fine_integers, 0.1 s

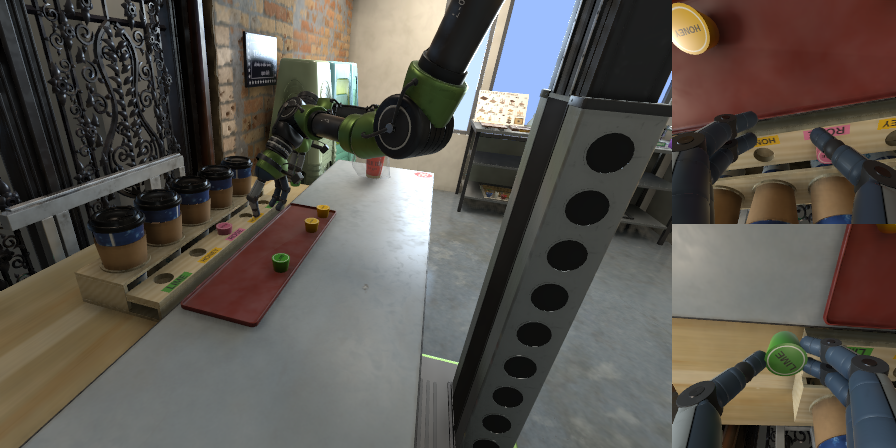R 547 -272 83, 17 3 -98, -17 99 0, 30, tips 0 -24 145, 12 24 147, -12 24 147. L 521 1 83, 17 -5 -98, 30 95 0, 51, tips 0 34 145, 12 -34 146, -12 -34 146. Base. Camera 166 746 438, 20 -88 -43, -96 -26 7
54660,-27176,8317,-2451,29580,281,3028,0,-2364,14479,1151,2381,14676,-1152,2367,14667,52141,109,8311,4563,29297,-408,5091,0,3448,14512,1151,-3355,14635,-1152,-3350,14633,0,0,0

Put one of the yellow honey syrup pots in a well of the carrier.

54607,-30400,8329,-2437,29574,229,1571,0,-1342,14239,1151,1464,14455,-1151,1460,14447,45917,-3710,8736,5077,29235,-432,5131,0,3388,14516,1151,-3390,14640,-1152,-3300,14638,-2,-1,0
